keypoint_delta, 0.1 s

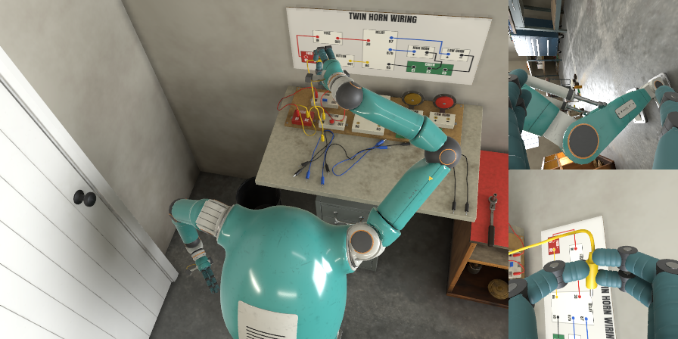R 31 1004 1075, -29 25 92, 15 -94 31, 3, tips 0 -12 129, 12 7 130, -12 9 131. L -478 1885 702, 40 38 -83, -21 93 32, 126, tips 0 75 145, 12 -74 147, -12 -74 147. Base. Camera 2340, -13 82 56, 99 16 0

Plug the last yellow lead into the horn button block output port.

R501483501500496501499504498t500513492i500489493m500488494 L500500500
